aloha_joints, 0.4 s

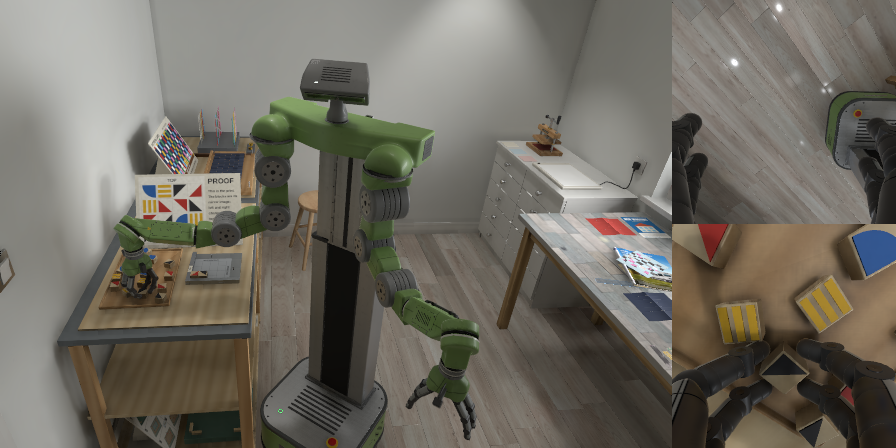R joints 49 -2 59 41 138 122 -82, 382 -548 37, 0 0 -100, -99 16 0, 21, tips 18 -18 147, 18 18 147, -18 19 147, -18 -18 147. L joints 52 -12 76 49 118 150 157, 347 531 141, 0 0 -100, 0 -100 0, 126, tips 18 74 147, 18 -74 147, -18 -74 147, -18 74 147. Torso joints 723. Base. Camera 1140 673 1094, -74 -44 -50, -53 84 5
[0.901, -0.207, 1.333, 0.854, 2.064, 2.617, 2.734, 1.00, 0.018, 0.074, 0.147, 0.018, -0.074, 0.147, -0.018, -0.074, 0.147, -0.018, 0.074, 0.147, 0.861, -0.033, 1.029, 0.722, 2.406, 2.131, -1.432, 0.16, 0.018, -0.018, 0.147, 0.018, 0.018, 0.147, -0.018, 0.019, 0.147, -0.018, -0.018, 0.147, 0.723, 0.000, 0.000, 0.000]

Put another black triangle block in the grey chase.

[0.900, -0.208, 1.333, 0.855, 2.064, 2.616, 2.734, 1.00, 0.018, 0.074, 0.147, 0.018, -0.074, 0.147, -0.018, -0.074, 0.147, -0.018, 0.074, 0.147, 0.861, -0.035, 1.024, 0.727, 2.411, 2.122, -1.427, 0.00, 0.018, -0.008, 0.147, 0.018, 0.008, 0.147, -0.018, 0.010, 0.147, -0.018, -0.008, 0.147, 0.723, 0.000, 0.000, 0.000]
